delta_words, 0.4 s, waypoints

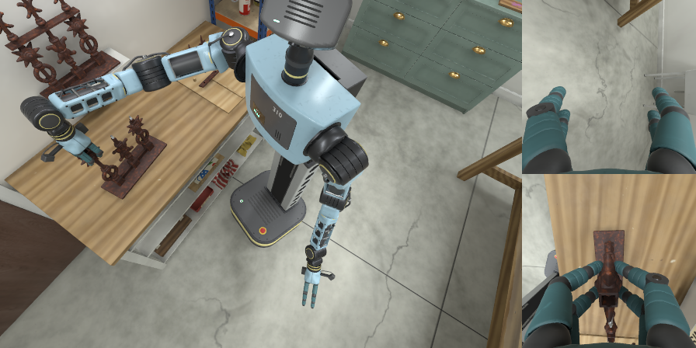R -516 758 404, 0 100 0, -88 0 47, 11, tips 19 -14 130, 19 13 130, -19 14 130, -19 -15 130. L 306 1209 -9, 2 70 -71, -38 -66 -65, 112, tips 19 66 131, 19 -66 131, -19 -66 131, -19 66 131. Base. Camera 1827, 6 90 43, 100 -7 0

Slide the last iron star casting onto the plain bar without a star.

R down 40 close 11t499523489i500463474m500464474r500538475 L right 0 tipaway 0r500500500
